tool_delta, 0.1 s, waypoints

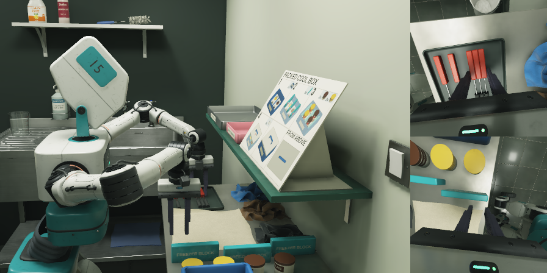R -74 581 1121, 0 100 0, -99 0 -12, 36. L -18 652 1605, 4 100 1, 98 -4 18, 47. Base. Camera 673, 0 24 97, 100 -1 0

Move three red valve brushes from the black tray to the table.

R500499500500500499500 L500498488501500501492
